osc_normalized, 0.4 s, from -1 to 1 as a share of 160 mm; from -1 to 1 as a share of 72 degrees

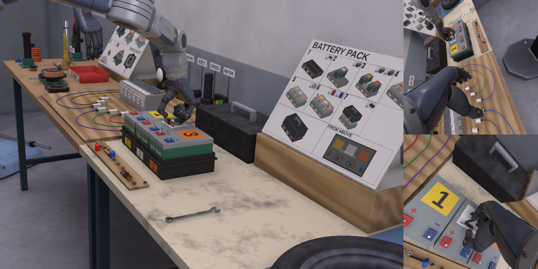R 541 -156 109, -45 2 -89, 89 -3 -45, 14, tips 18 27 106, 17 68 108, 7 44 74, -10 40 66, -21 39 59. L 419 271 251, -6 25 -97, -25 93 26, 85, tips 15 3 124, 21 -97 125, 4 -97 125, -12 -98 122, -27 -94 107. Base. Camera -90 -1344 534, 50 80 -32, 86 -51 6

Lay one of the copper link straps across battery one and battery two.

[0.039, -0.013, 0.079, -0.007, -0.143, 0.001, 0.54, 0.000, 0.000, 0.000, 0.000, -0.008, -0.002, 0.000, 0.000, 0.000, 0.000, 0.000, 0.000, 0.000, 0.000, 0.000, 0.007, 0.000, -0.003, 0.000, 0.000, 0.000, -0.78, 0.000, 0.000, 0.000, 0.000, 0.000, 0.000, 0.000, 0.000, 0.000, 0.000, 0.000, 0.000, 0.000, 0.000, 0.000, 0.000, 0.000, 0.000]
